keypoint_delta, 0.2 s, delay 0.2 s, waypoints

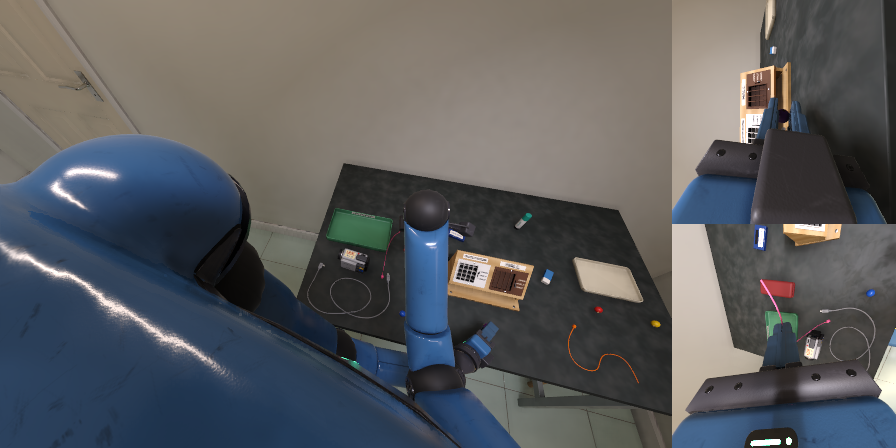R 212 551 372, 24 88 41, -6 43 -90, 0. L 451 798 186, 78 28 57, -21 96 -19, 18. Base. Camera 855, 0 81 58, 100 0 0

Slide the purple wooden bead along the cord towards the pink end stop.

R554527501517507477507505479 L501500499503482504495517498 B500501500
